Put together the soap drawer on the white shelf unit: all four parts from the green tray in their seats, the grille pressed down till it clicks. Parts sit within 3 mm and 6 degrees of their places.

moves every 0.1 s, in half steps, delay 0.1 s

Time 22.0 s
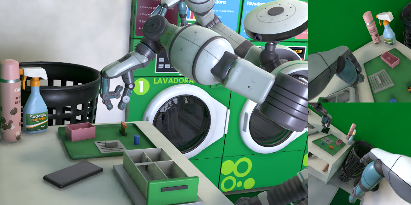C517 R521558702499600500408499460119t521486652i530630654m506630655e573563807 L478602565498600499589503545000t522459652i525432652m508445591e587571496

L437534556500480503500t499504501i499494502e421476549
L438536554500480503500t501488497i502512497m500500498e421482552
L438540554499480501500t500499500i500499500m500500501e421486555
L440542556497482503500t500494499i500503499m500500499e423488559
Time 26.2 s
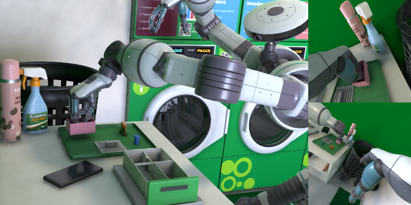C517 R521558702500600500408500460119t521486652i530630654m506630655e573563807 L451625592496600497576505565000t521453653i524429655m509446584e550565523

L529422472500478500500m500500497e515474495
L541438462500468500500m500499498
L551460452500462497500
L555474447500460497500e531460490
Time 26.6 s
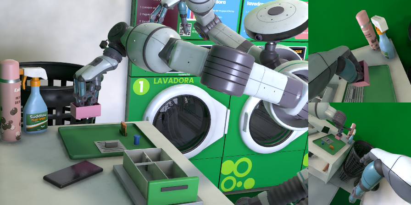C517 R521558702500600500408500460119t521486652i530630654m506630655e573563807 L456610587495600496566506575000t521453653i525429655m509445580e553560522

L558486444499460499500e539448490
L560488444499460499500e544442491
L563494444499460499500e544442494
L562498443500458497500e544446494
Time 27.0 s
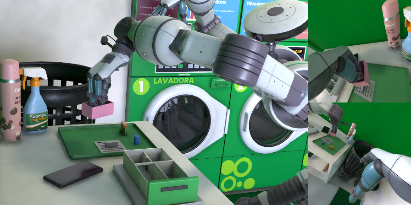C517 R521558702500600500408500460119t521486652i530630654m506630655e573563807 L468606576496600496543506590000t521453653i525429655m509445580e561551519

L560502444500458497500e544448497
L559502443500458497500e544452497
L559500443499460499500e544452500
L560500441500460497500e545452501
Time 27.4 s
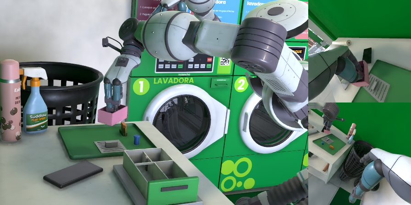C517 R521558702500600500408500460119t521486652i530630654m506630655e573563807 L480606564498600495516505599000t521453653i525429655m509445580e571541517

L562500443498460496500e545450504
L562500443498458496500e546450507
L559500443499458499500t504487496m500499499e547448511
L560502441499460499500e549450513
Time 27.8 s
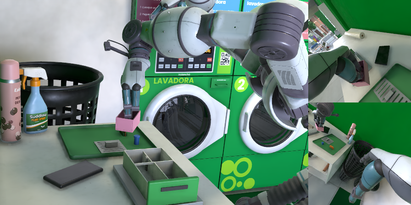C517 R521558702500600500408500460119t521486652i530630654m506630655e573563807 L492606553500600495488505599000t521453653i525429655m509445580e580532517

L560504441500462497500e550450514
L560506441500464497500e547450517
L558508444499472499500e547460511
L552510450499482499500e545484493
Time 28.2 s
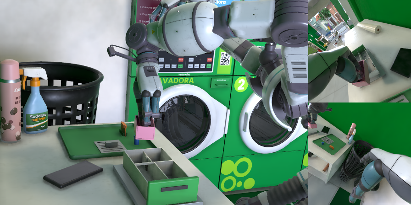C517 R521558702500600500408500460119t521486652i530630654m506630655e573563807 L505607541501600496462505592000t521453653i525429655m509444579e591523519

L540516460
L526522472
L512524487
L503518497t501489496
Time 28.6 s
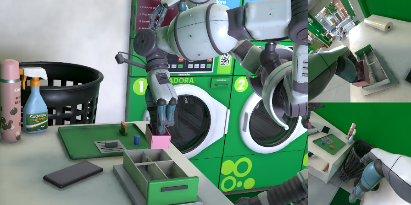C517 R521558702500600500408500460119t521486652i530630654m506630655e573563807 L513609533502600496455505589000t522451652i525431654m509444579e599522516

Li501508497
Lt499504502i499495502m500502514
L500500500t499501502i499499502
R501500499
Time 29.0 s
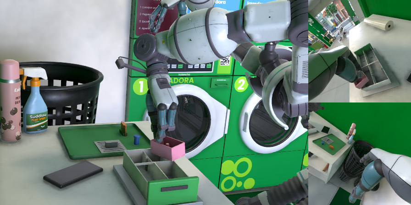C517 R521558702500600500408500460119t521486652i530630654m506630655e573563807 L514612532502600495455506589000t522449652i525432654m509445581e598523516

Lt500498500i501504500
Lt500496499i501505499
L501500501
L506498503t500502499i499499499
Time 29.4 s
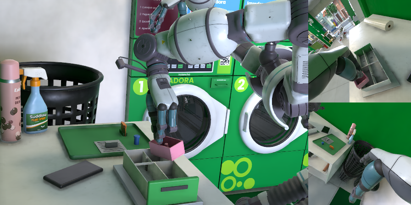C517 R521558702500600500408500460119t521486652i530630654m506630655e573563807 L514612532502600495455506589000t521450653i525432655m509446592e598523516

L509498503t500508500i499493500
L510496501t500510500i499491500e509486508
L508498500e508478515
L507496501e506474520
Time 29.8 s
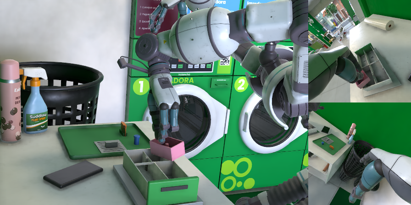C517 R521558702500600500408500460119t521486652i530630654m506630655e573563807 L515611533502600495455505589000t521456653i524427655m509446592e599522516

L506496503e506480517
L506498503
L507498501
L506494500500496500500
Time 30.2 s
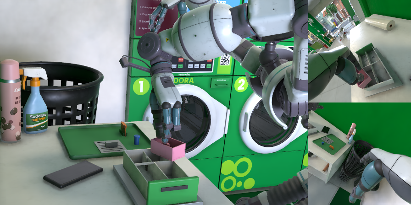C517 R521558702500600500408500460119t521486652i530630654m506630655e573563807 L516611533502600495455506589004t521460653i524424655m509446593e601518519

L506490500500490500500
L507488501500478500500
L510490501500468500500
L513494501501462499500
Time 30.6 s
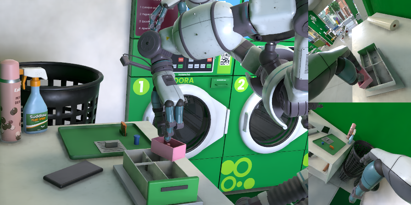C517 R521558702500600500408500460119t521486652i530630654m506630655e573563807 L518609533502600495448505586004t521460653i524424655m509446593e601517520

L514498500501462499500
L511500500501466499500
L508500500499474499500
L504500501499486499500
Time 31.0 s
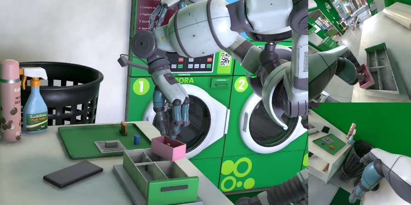C517 R521558702500600500408500460119t521486652i530630654m506630655e573563807 L521608533503600496428505569004t521460653i524424655m509446593e599515522

hold
L500500500
hold
L500504500
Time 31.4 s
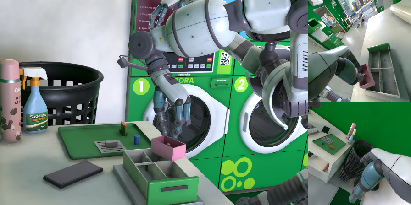C517 R521558702500600500408500460119t521486652i530630654m506630655e573563807 L521608533504600496424506565004t521460653i524424655m509446593e598515523

L500510500
L499518499500498500500
L499522499500496500500
L499526499
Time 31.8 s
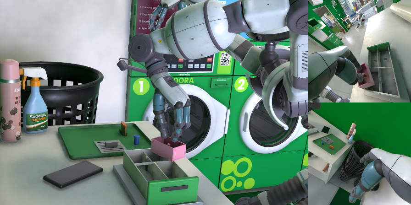C517 R521558702500600500408500460119t521486652i530630654m506630655e573563807 L521611533504600496423506564004t521460653i524424655m509446593e597516523

L500526500
L500524500
L500518500
L500512500
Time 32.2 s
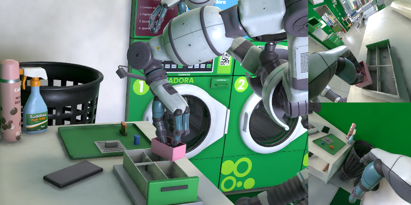C517 R521558702500600500408500460119t521486652i530630654m506630655e573563807 L521616533504600496423506564004t521460653i524424655m509446593e595517522

L500506500
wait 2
Lt500498500i500502500
Lt500494500i500505500
Li500506500
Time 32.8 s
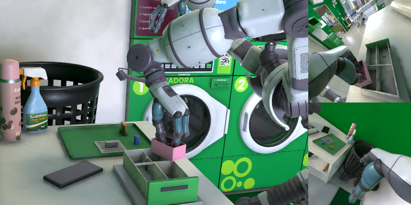C517 R521558702500600500408500460119t521486652i530630654m506630655e573563807 L521617533504600496423506564004t521460653i524424655m509446593e594518522

Lt500495500i501506500
Lt500499499i500503499
Lt501494498i501507497m500500498
Lt501488496i502512496m500501496
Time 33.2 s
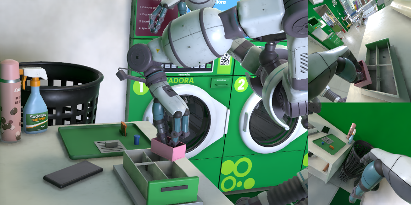C517 R521558702500600500408500460119t521486652i530630654m506630655e573563807 L521617533504600496423506564000t521456653i524429655m509446593e595518522

Lt501485495i502513495
Lt502486496m500500496
L500494500i502513496m500500496
L500486500i502513496m500500496
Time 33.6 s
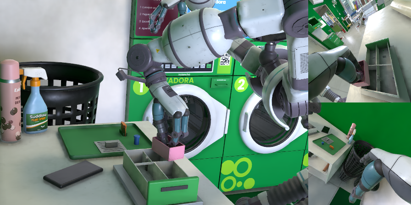C517 R521558702500600500408500460119t521486652i530630654m506630655e573563807 L521617533504600496423506564000t520454653i524430655m509446588e594518522

L500476500500502500500m500500496
L500472500500506500500
L497476500500516500500m500500496
L494482500500528500500e518502489
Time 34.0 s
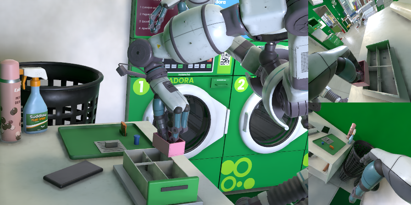C517 R521558702500600500408500460119t521486652i530630654m506630655e573563807 L521613533504600496424506565000t520454653i524430655m509446583e596516522

L490488499500536500500
L489490498500538500500m500499498
L486494498500538500500
L484496499499534501500
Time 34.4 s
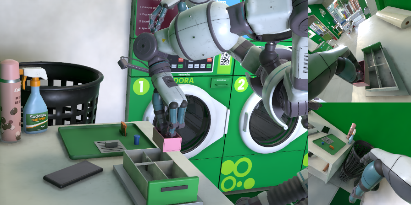C517 R521558702500600500408500460119t521486652i530630654m506630655e573563807 L519610533504600495441506580000t520454653i524430655m509446580e600517520

L482502499499522501500
L479508496t504486495m500499499
L481512496
L490512499
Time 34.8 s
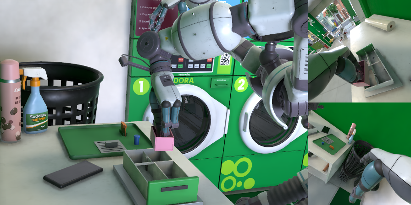C517 R521558702500600500408500460119t521486652i530630654m506630655e573563807 L516610533503600495455506589000t520454653i524430655m509445579e600517520

L497508500
hold
hold
hold
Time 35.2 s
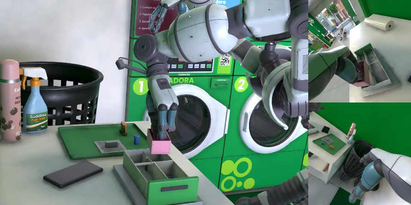C517 R521558702500600500408500460119t521486652i530630654m506630655e573563807 L514612532502600495455506589000t521454653i524430655m509444578e598518520

L500504500496492499500
L499508501491482497500
L497510503487476496500
L496510502487476496500
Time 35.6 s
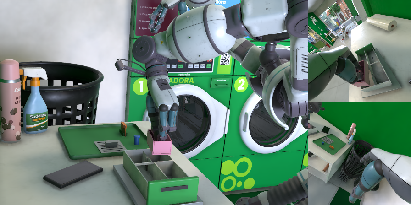C517 R521558702500600500408500460119t521486652i530630654m506630655e573563807 L514613532503600492450509586000t521454653i524430655m509444578e596517522

L497510500491482497500
L500512500496490499500
L501512499497496500500
L503514500
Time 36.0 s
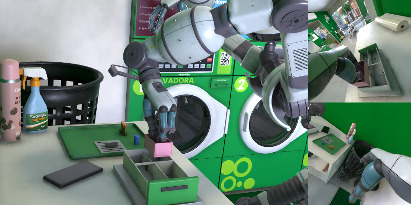C517 R521558702500600500408500460119t521486652i530630654m506630655e573563807 L514615532507599486439515578000t521454653i524430655m509444578e589516527

L502510504
L503506508t504487496
L502504507503500500500
L501506501504500501500
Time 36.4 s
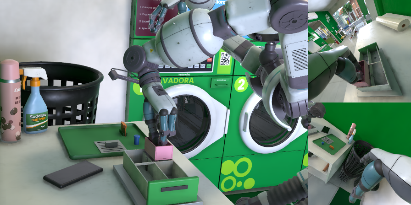C517 R521558702500600500408500460119t521486652i530630654m506630655e573563807 L514617533507599485439516578000t521454653i524430655m509444578e588516527

L501510496509500503500
L501512496509500503500
L500508497506500503500
hold
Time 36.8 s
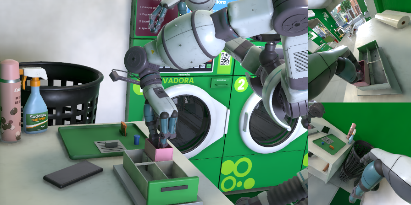C517 R521558702500600500408500460119t521486652i530630654m506630655e573563807 L515619533505599490439511578000t521454653i524430655m509444578e589518524

hold
hold
L501512499503500500500
L500524497504500501500
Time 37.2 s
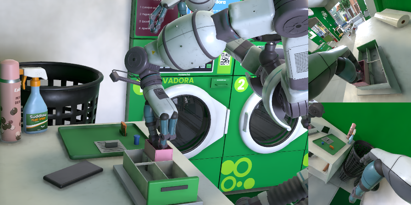C517 R521558702500600500408500460119t521486652i530630654m506630655e573563807 L514619533505599491439510578000t521454653i524430655m509444578e590518524

L500530497
L499526499
L500522500
L500520500
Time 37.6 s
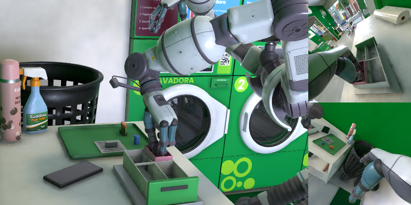C517 R521558702500600500408500460119t521486652i530630654m506630655e573563807 L514624532504600493439508578000t521454653i524430655m509444578e589520522

L500518500
L500514500
L500508500
hold
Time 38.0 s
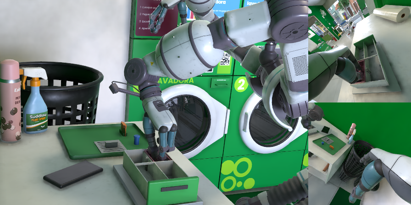C517 R521558702500600500408500460119t521486652i530630654m506630655e573563807 L514628532504600492439509578000t521454653i524430655m509444578e587522522

hold
L500500500t504490497i502510497
L500502500t501497499i500503499
Lt500501500i500499500
L500500500
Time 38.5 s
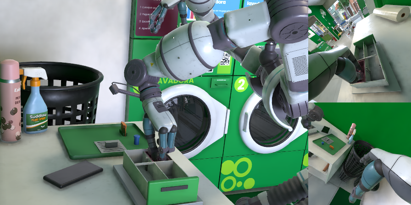C517 R521558702500600500408500460119t521486652i530630654m506630655e573563807 L514629532504600492439508578000t521455653i524429655m509444578e587522522

L500498500t500501500i500499500
L500494500t500501500
L500488500t500503500i499497500
L500480500t501507500i499493499m500501503
L500464500t501510500i499490499m500500505
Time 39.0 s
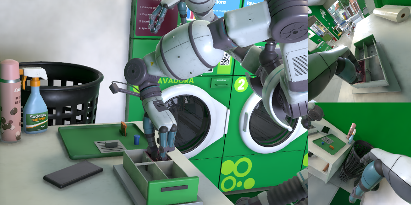C517 R521558702500600500408500460119t521486652i530630654m506630655e573563807 L514627532504600492439508578001t521457653i524427655m509444578e587521522

L499448504t501511500i499489500m500501510
L494434521500506500500t500507500i499493500m500500506
L489428544500514500500m500499505
L481440576501524499500m500500503e497472530
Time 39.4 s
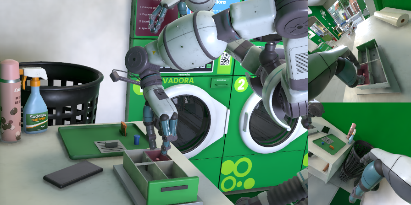C517 R521558702500600500408500460119t521486652i530630654m506630655e573563807 L514618534504600493440508579018t522468653i523415655m509445587e591518524

L475460597501530499500m500500503
L470484609503534500500m500500503
L467494611501536501500e459494533
L468502610503536500500m500500502e451510520
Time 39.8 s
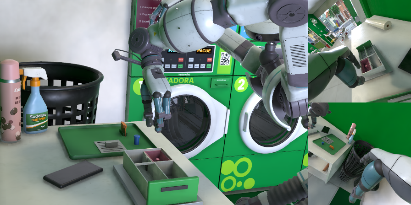C517 R521558702500600500408500460119t521486652i530630654m506630655e573563807 L509609551503600493456508589019t522469653i523415654m509445590e588512532

L470508609503534500500e447512524
L472518603503532500500m500501501e443524517
L473528596503530500500e441528516
L478542576504526501500e442542501
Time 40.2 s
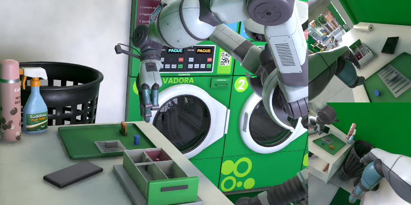C517 R521558702500600500408500460119t521486652i530630654m506630655e573563807 L503610573501600492479508597019t522470653i523415654m509445592e576514537

L483550556504520501500e448544498
L491552530e462536497
L496546510503504500500e475524501
L499534501
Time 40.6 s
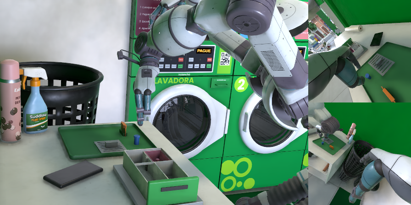C517 R521558702500600500408500460119t521486652i530630654m506630655e573563807 L499619586501600494493506600019t522470653i523415654m509446593e566521539

L500522500
hold
L500502500
hold
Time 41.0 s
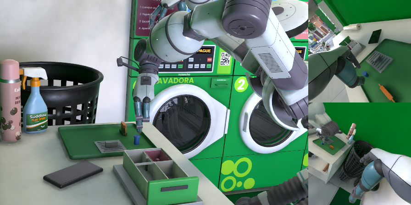C517 R521558702500600500408500460119t521486652i530630654m506630655e573563807 L499624586500600495493505600019t522470653i523415654m509446593e564523538

hold
L497504497
L493510493
L493520493
L496526496
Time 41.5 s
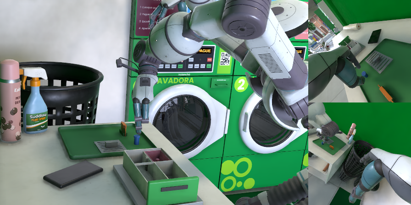C517 R521558702500600500408500460119t521486652i530630654m506630655e573563807 L498625585500600495493505600019t522470653i523415654m509446593e563524538

L500530497e486520495
L501528499e484528488
L501524499e485532484
L500516500e488528486
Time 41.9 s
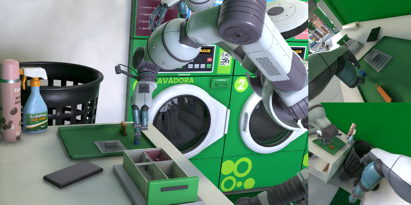C517 R521558702500600500408500460119t521486652i530630654m506630655e573563807 L498631585500600495493505600019t522470653i523415654m509446593e561527537

L500508500e494516492
Le497508497
hold
hold
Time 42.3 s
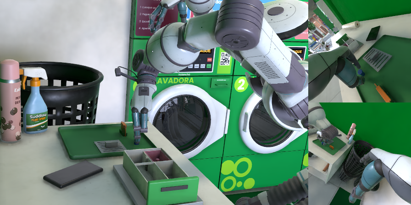C517 R521558702500600500408500460119t521486652i530630654m506630655e573563807 L498633585500600495494505600019t522470653i523415654m509446593e559531535

Lt500499500
Lt500496500i501504500
hold
Lt500496500
Lt500497500i500503500
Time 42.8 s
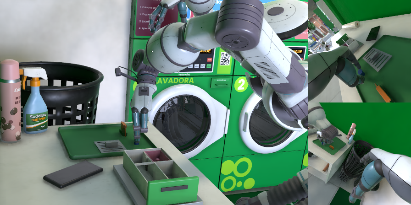C517 R521558702500600500408500460119t521486652i530630654m506630655e573563807 L498633585500600495494505600013t522466653i523418654m509446593e559531535

Lt500497500i500503500
Lt500497500i500503500
Lt499497500i500503500
Lt499497500i500503500
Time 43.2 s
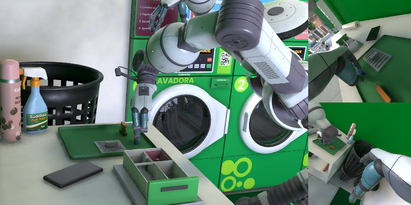C517 R521558702500600500408500460119t521486652i530630654m506630655e573563807 L498633585500600495494505600008t522462653i524421655m509446593e559531535

Lt499497500i500503500
Lt501500500i500499500
Lt501495499i501505499m500500499
Lt501490497i501510497m500501496
